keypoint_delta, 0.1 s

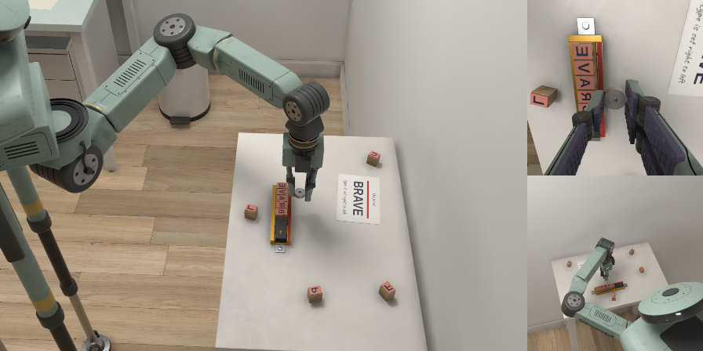R 86 972 890, 0 100 1, 100 0 -5, 23. Base. Camera 1052, 0 72 69, 100 0 0

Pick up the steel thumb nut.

R473502449503499498494500498 B500500500
